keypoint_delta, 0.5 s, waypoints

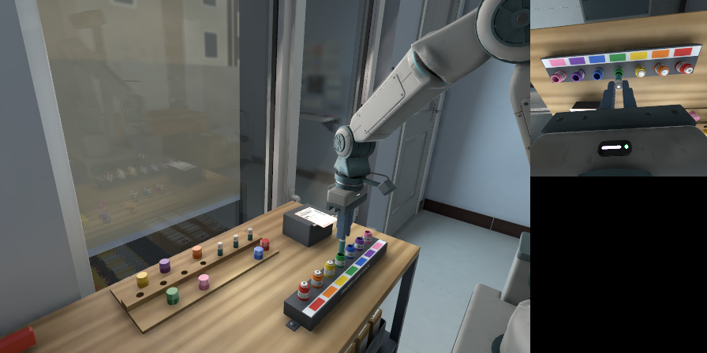R 197 357 630, 1 100 2, -67 2 -74, 13. Base. Camera 485, 1 33 94, 100 -2 0

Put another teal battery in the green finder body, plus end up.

R499536500499500496505500504 B500500499
